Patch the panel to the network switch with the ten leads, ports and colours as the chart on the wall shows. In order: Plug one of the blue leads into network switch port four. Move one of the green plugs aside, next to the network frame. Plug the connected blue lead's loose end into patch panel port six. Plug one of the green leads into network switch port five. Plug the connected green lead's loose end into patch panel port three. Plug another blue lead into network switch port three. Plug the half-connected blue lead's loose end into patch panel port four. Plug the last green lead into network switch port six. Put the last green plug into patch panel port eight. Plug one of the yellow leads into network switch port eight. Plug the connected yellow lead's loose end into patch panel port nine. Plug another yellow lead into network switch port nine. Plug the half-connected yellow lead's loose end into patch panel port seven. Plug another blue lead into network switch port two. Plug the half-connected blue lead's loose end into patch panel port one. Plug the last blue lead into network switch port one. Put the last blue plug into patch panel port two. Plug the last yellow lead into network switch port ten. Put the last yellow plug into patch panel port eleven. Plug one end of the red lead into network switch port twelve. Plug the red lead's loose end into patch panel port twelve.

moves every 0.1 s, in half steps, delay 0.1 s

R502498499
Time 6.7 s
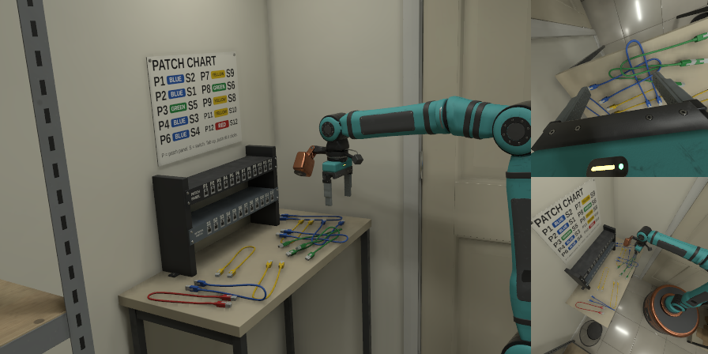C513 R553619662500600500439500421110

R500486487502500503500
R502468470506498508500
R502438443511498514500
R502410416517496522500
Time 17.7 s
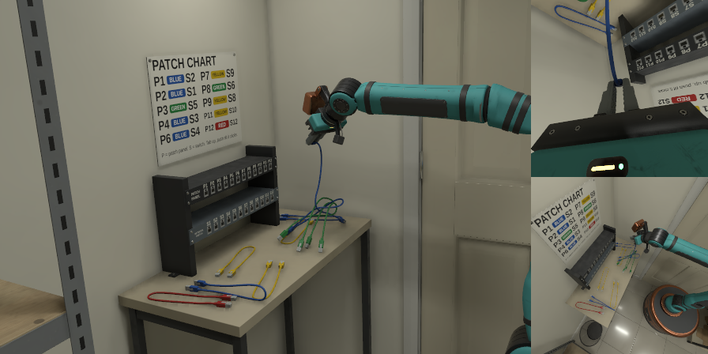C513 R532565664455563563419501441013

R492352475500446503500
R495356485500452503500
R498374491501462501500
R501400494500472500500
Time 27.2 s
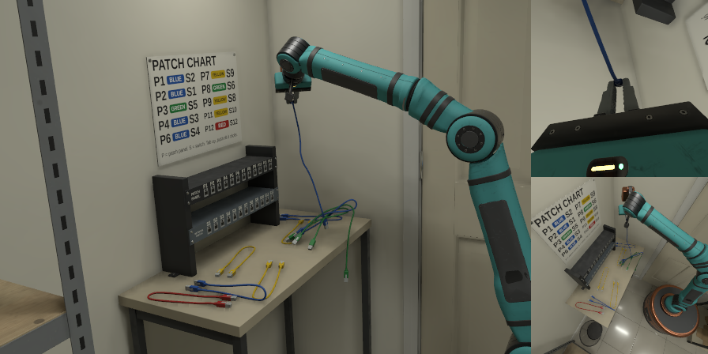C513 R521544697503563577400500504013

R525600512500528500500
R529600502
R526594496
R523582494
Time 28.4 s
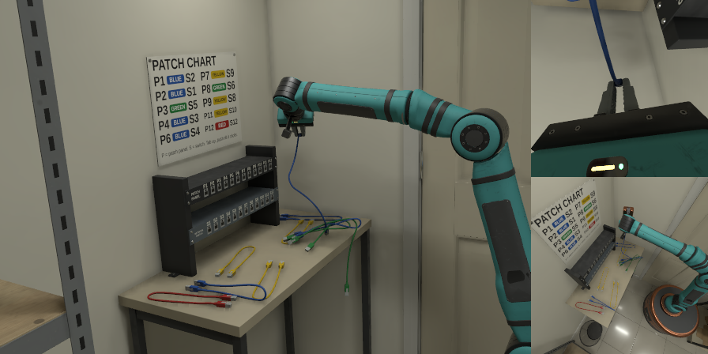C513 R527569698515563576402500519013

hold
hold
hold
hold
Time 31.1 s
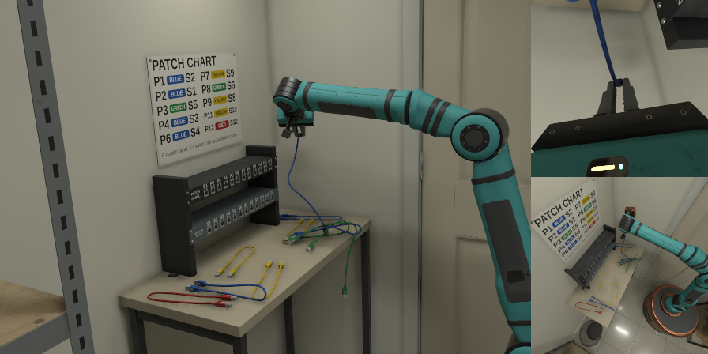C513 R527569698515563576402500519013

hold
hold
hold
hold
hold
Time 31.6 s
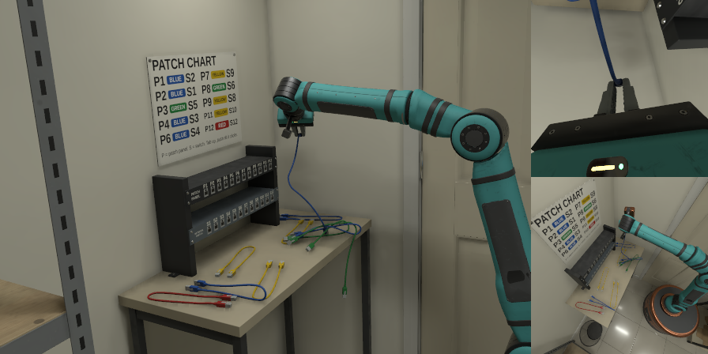C513 R527569698515563576402500520013

R494502477500488500500
R485508450500472500500
R473514414502454499500
R466518389501442502500
R462526375500434502500
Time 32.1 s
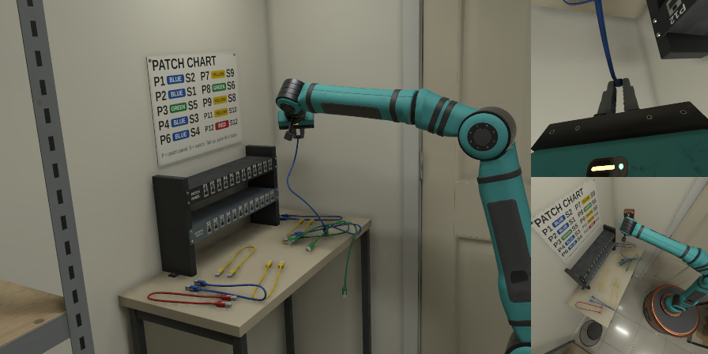C513 R524571690504563578400501504013

R459532370498432502500
R459542370498432502500
R459548372498434500500
R460554374498438500500
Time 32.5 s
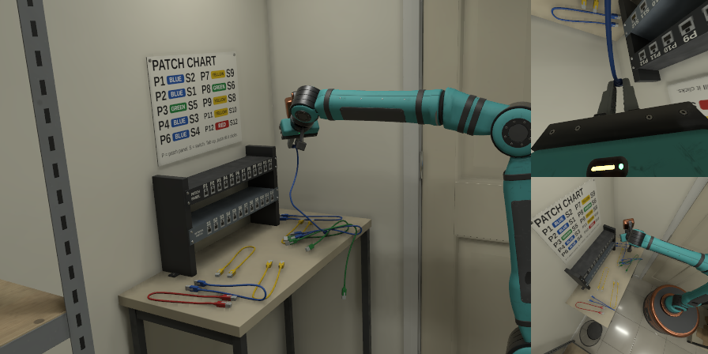C513 R517576671476563574405500469013

R460558376500440502500
R461564377499444502500
R462568379499446502500
R464570382497452501500
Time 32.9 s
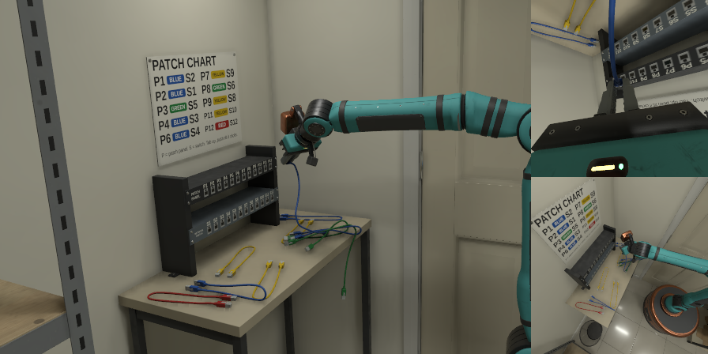C513 R511586652455562564419501441013

R463574384497456501500
R465578387497462501500
R466582389499468502500
R466584391500472500500
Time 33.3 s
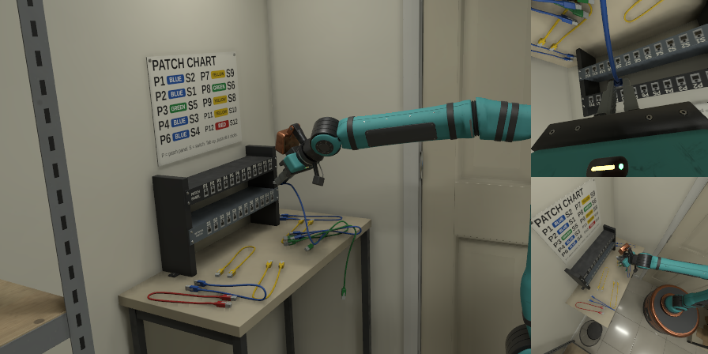C513 R505598634441563551434500425013

R467584394500474500500
R472574408499478499500
R477560427497482500500
R487536453
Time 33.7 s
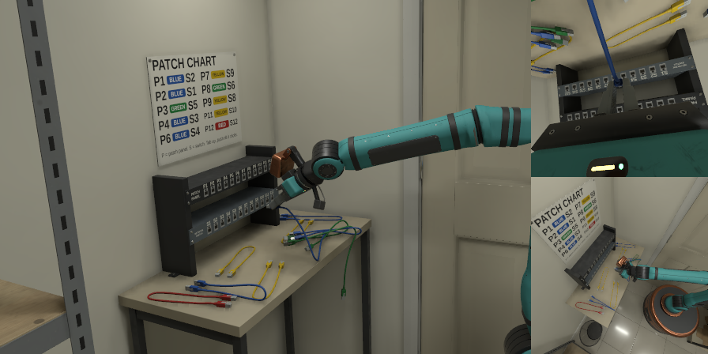C513 R500610618435563543445501417013

hold
hold
hold
hold
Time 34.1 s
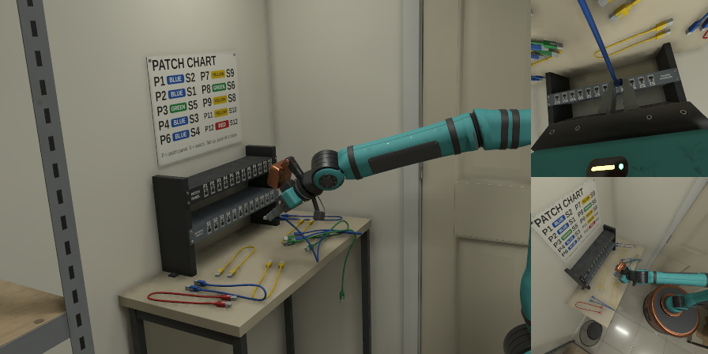C513 R498614614434563540448500415013

hold
hold
hold
hold
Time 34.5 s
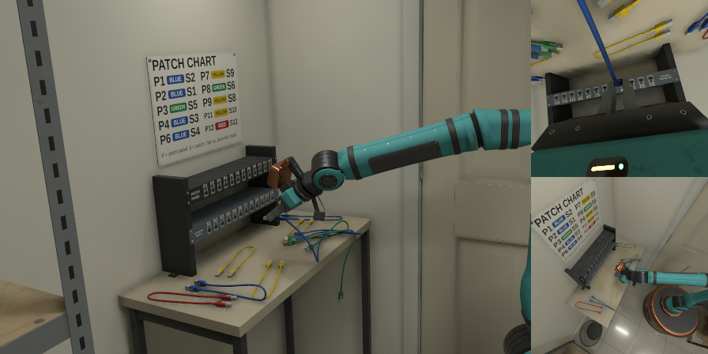C513 R498614614434563540448500415013

hold
hold
hold
hold
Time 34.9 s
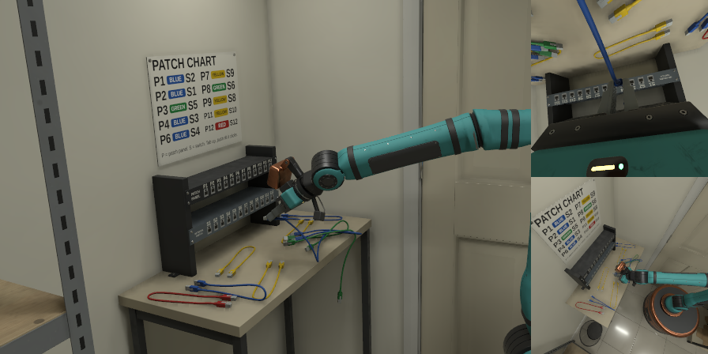C513 R498614614434563540448500415013

R483504488500498500500
R464508478500494500500
R445514467500492500500
R437514463501492502500
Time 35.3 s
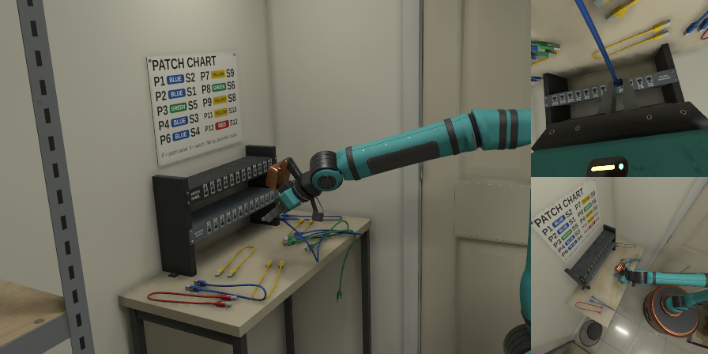C513 R495615612433563539449500414013

R435514462501492502500
R434514460501490502500
R433514460500490500500
R433514460500490500500
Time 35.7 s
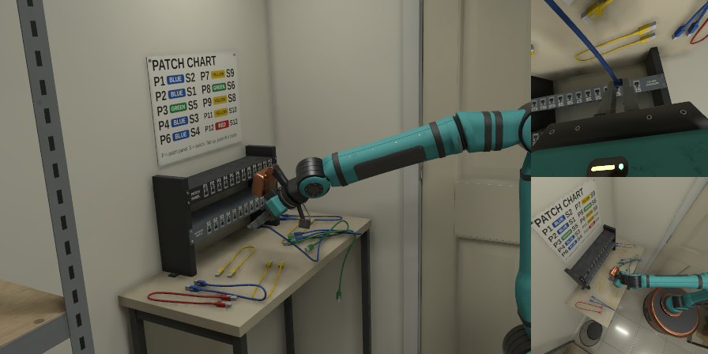C513 R484618606431563537453500412013

R432516460500490500500
R434516461500492500500
R437514463498492501500
R444512465498492501500
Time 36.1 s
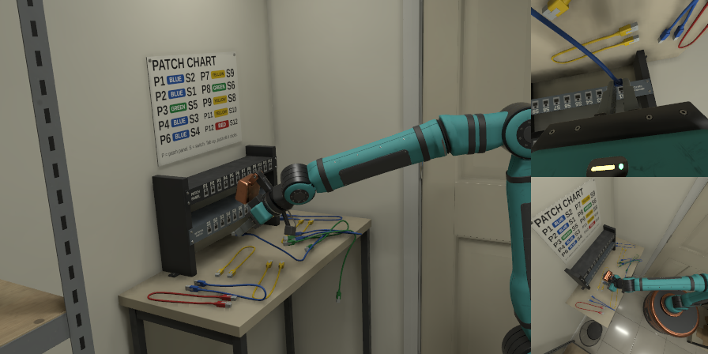C513 R474621600430563533458501409013

R462506477
hold
hold
hold
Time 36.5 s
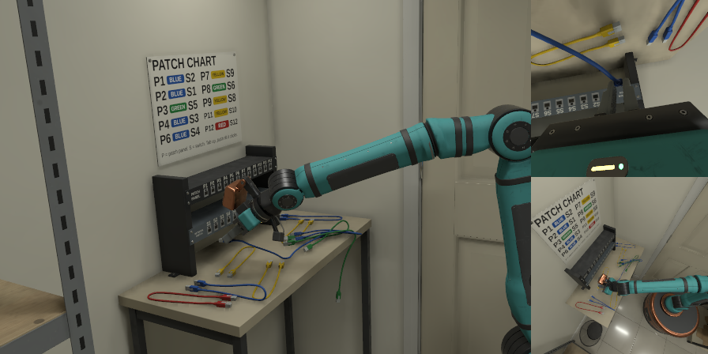C513 R467622597429563531460500408013

hold
hold
hold
R503496501
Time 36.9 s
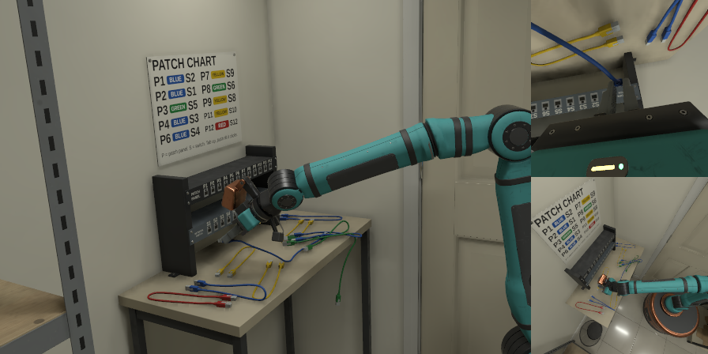C513 R467622596429563531460500408013

hold
hold
hold
R503496501
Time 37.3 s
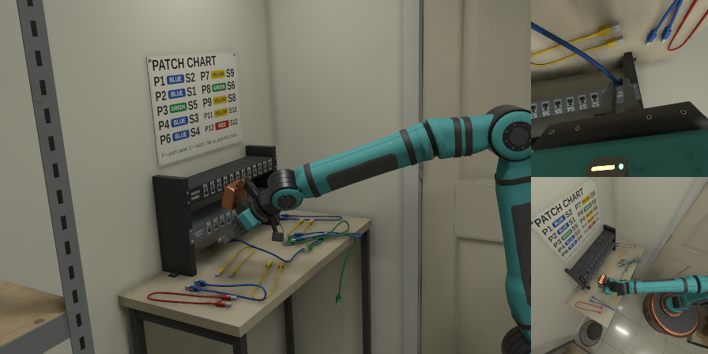C513 R467622596429563531460500408013

hold
hold
hold
hold
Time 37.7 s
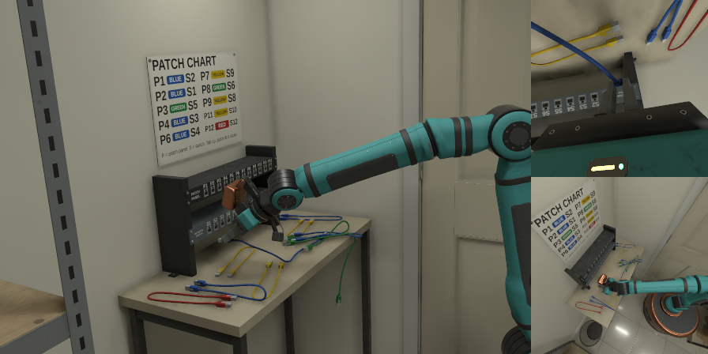C513 R467622596429563531460500408013

hold
hold
hold
hold
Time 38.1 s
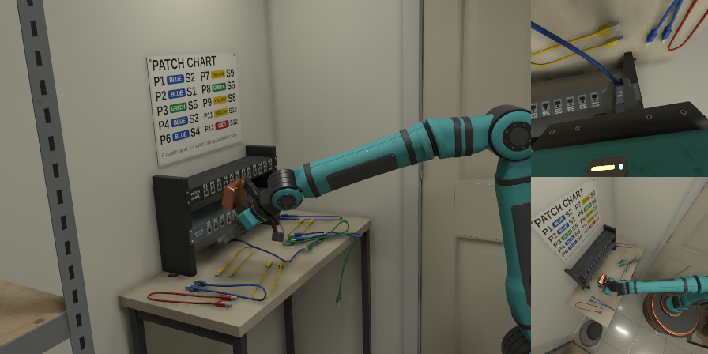C513 R467622596429563531460500408013

hold
E495500
E473500
E443500
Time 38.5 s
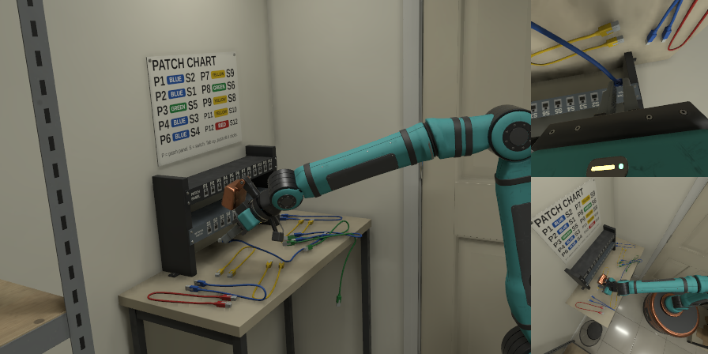C513 R467622596429563531460500408013

E417500
E409500
E424500
hold
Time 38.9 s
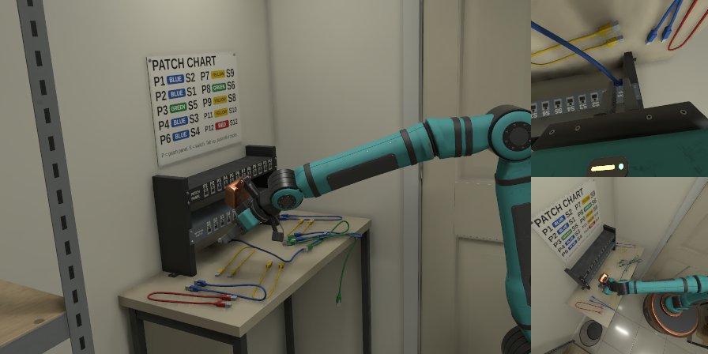C513 R467622596429563531460500408013

hold
hold
hold
hold
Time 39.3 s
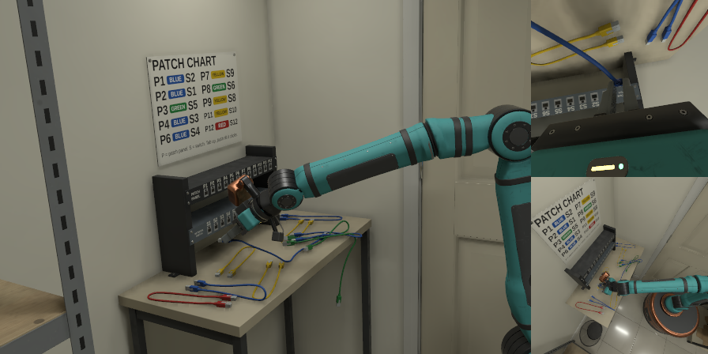C513 R467622596429563531460500408013

hold
hold
R492498487500498500500
R482502471502494501500
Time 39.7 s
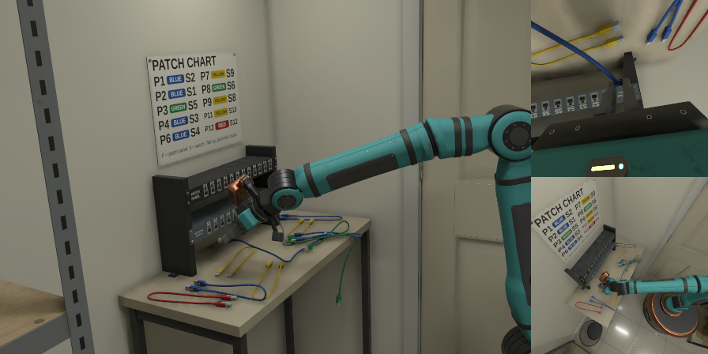C513 R467622596429563531460500408013

R472504458502492501500
R468506453500492500500
R468506454500492500500
R471506456500492500500
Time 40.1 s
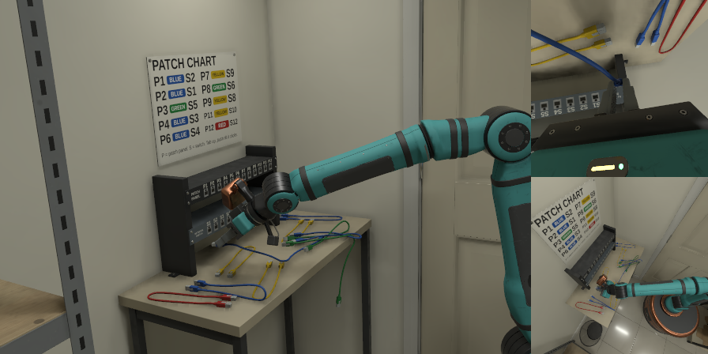C513 R462623589428563528464501407013

R480502468
R491498482499496502500
hold
hold
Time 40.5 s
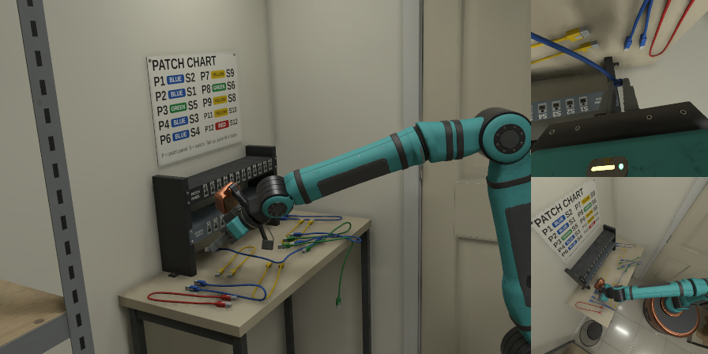C513 R459624585427563526467500406013

hold
hold
hold
hold
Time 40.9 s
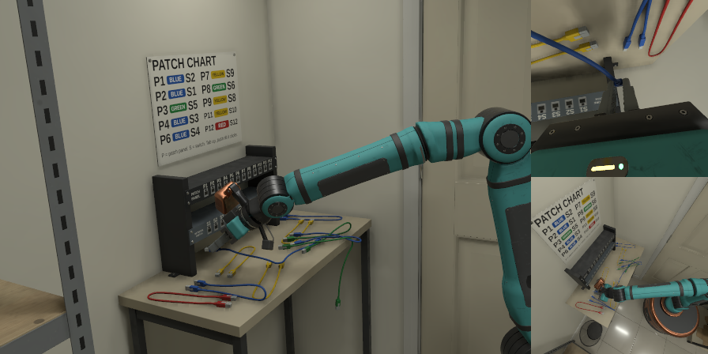C513 R459624585426563526467500406013

hold
hold
hold
hold
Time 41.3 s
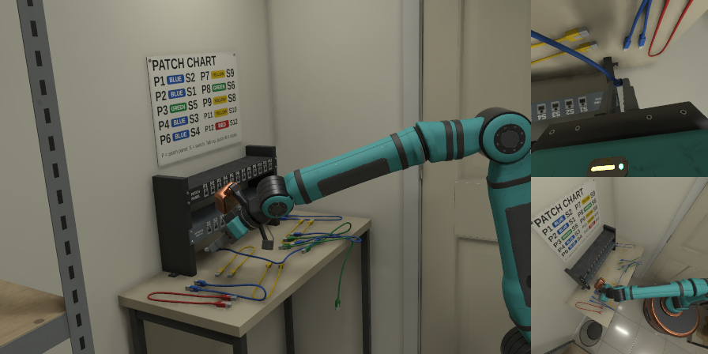C513 R459624585426563526467500406013

hold
R492498485500498500500
R484500470500496500500
R475502456500492500500
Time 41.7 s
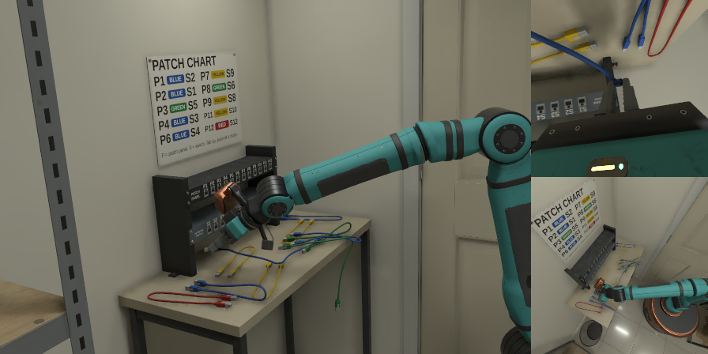C513 R458624584426563525468500405013

R470504449500492500500
R471504449500490500500
R474502454500492500500
R482500466
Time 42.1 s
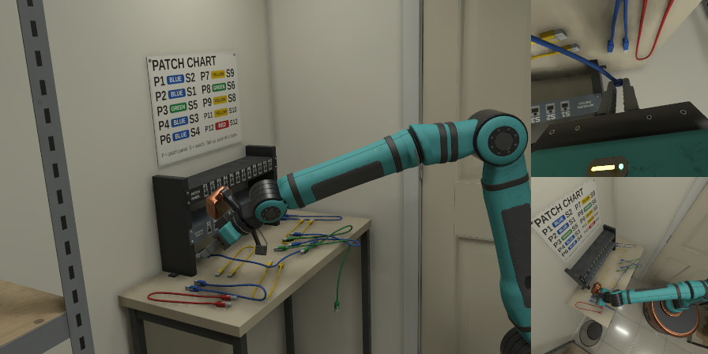C513 R453625576426563522472501404013

R491498480499496501500
hold
hold
hold
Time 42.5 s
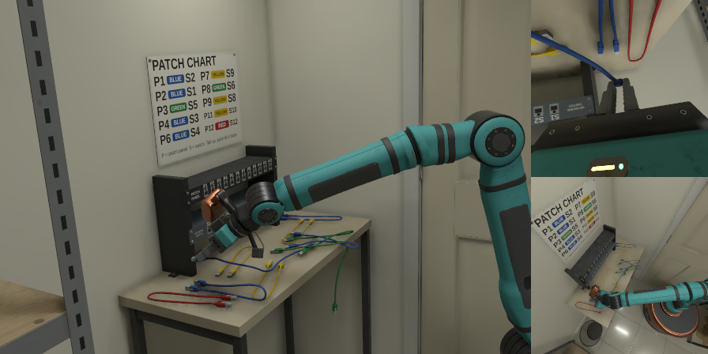C513 R452625574425563520474500404013

hold
hold
hold
hold
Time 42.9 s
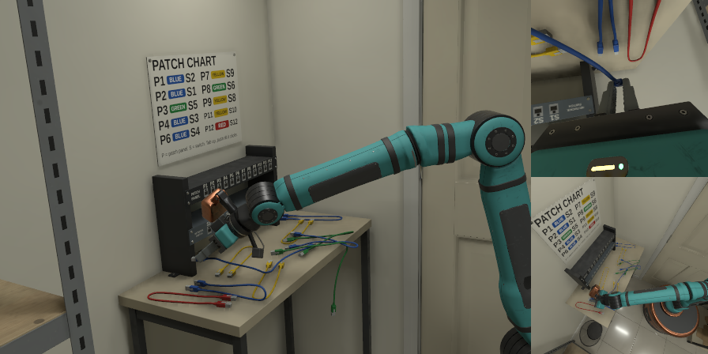C513 R452625574425563520474500403013

hold
hold
hold
hold
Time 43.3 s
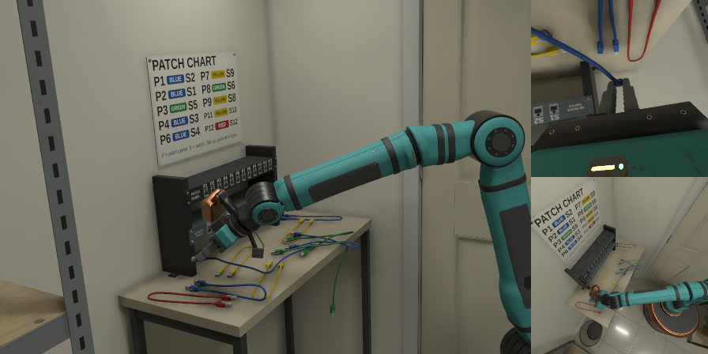C513 R452625574425563520474500403013

hold
hold
hold
hold
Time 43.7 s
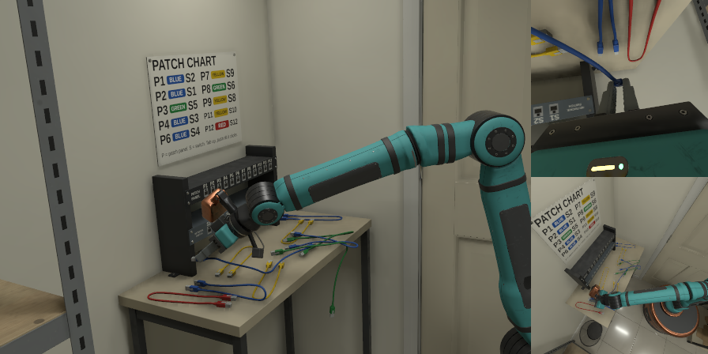C513 R452625574425563520474500403013

hold
hold
hold
hold
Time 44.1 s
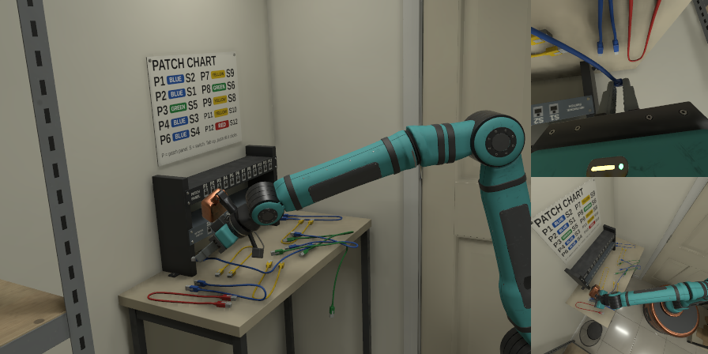C513 R452625574425563520474500403013

hold
hold
hold
E510500
E535500
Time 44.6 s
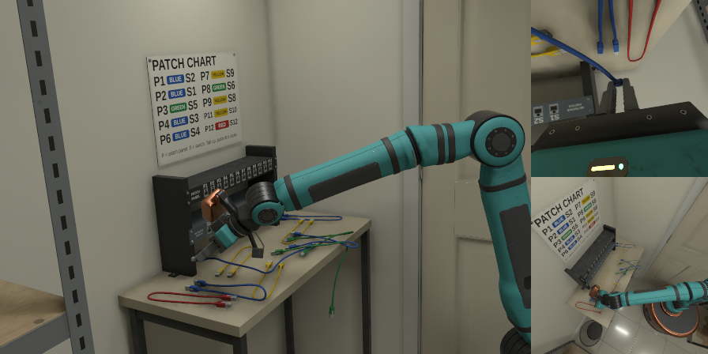C513 R452625574425563520474500403013

E568500
E597500
E611500
E604500
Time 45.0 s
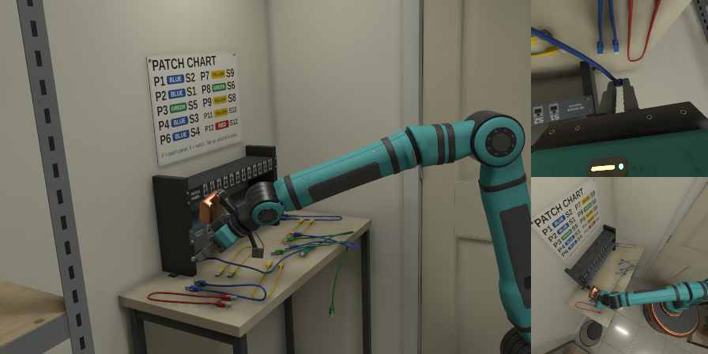C513 R452625574425563520474500403013

E579500
hold
hold
hold
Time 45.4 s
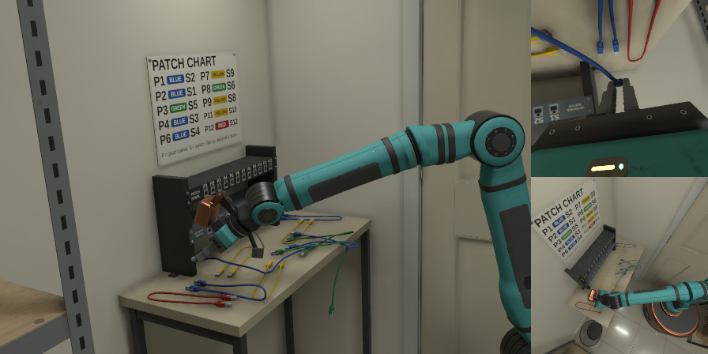C513 R452625574425563520474500403013

hold
hold
hold
hold
R518486520501508502500
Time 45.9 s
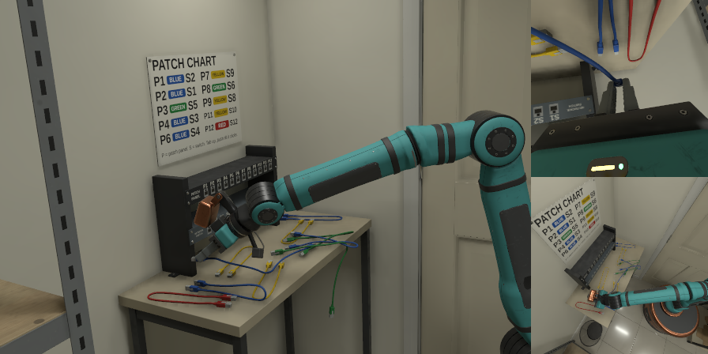C513 R452625574425563520474500403013

R536474542502514501500
R559458569503524503500
R573450589504530505500
R581448604504534507500
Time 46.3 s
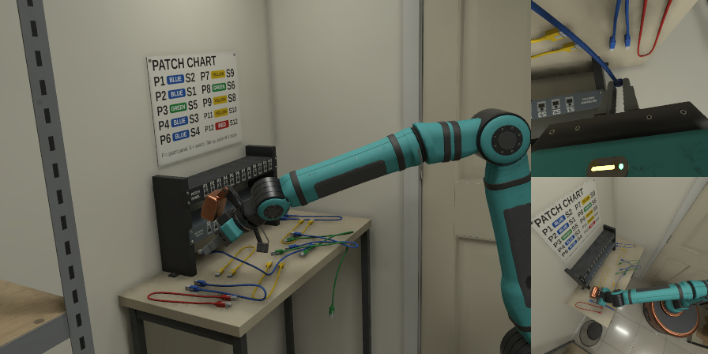C513 R459621582426561528464500407013

R581454612505532507500
R577468621504526505500
R569484624504520503500
R561500628
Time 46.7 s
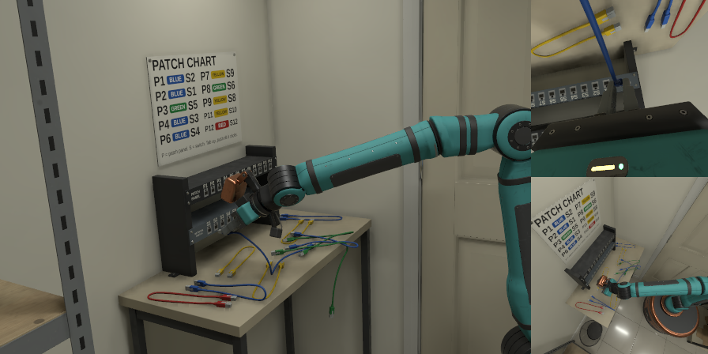C513 R470615600430559540451501413013

R552512629
R534520626
R517524620
R499520603
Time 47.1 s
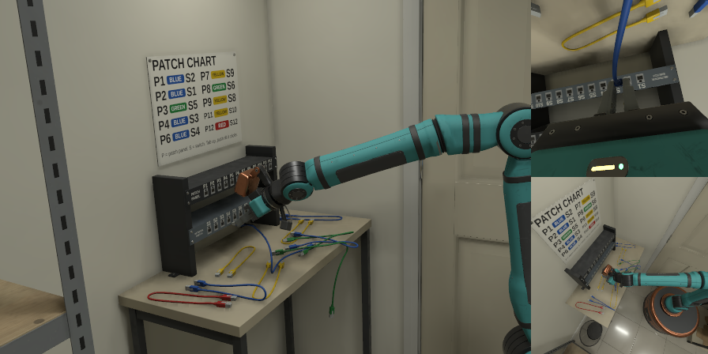C513 R476618620431558542449501414013

R487514584
R486506555
hold
hold
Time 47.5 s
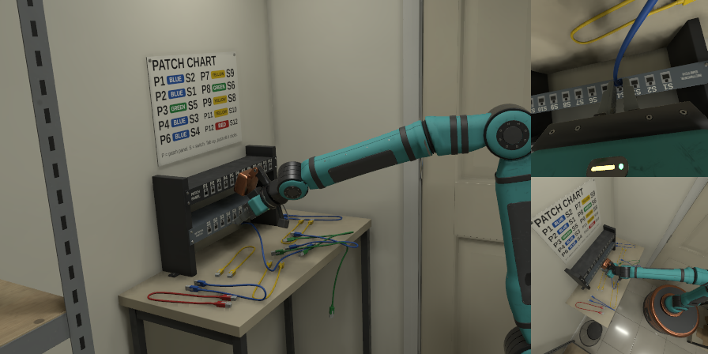C513 R474620631431558542449501414013

hold
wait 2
R501498502501500502500
R498496504500500504500
R494498506501502506500
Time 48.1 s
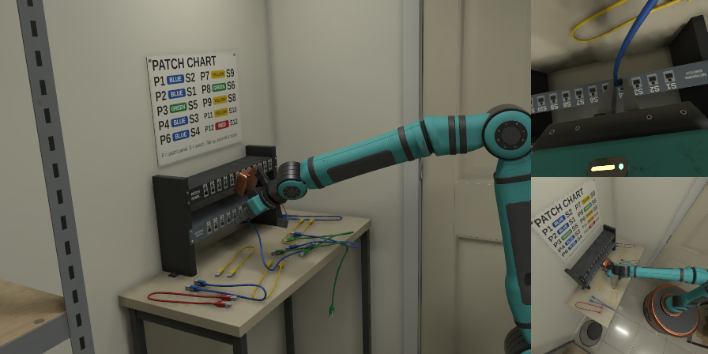C513 R474620631431558543448501414013

R491496508
R489498509
R489496509
R489498509
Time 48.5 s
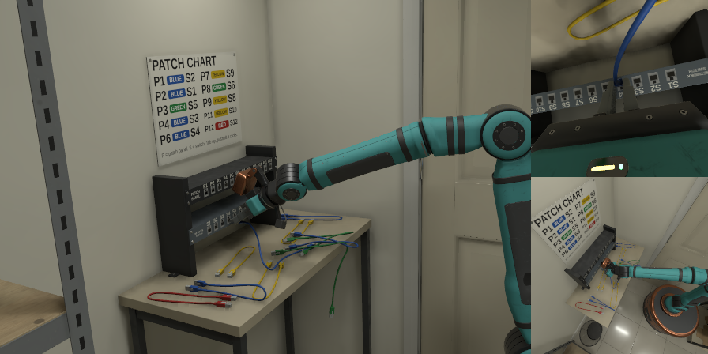C513 R472620632430556543448500415013

R488496507
R491496508
hold
hold
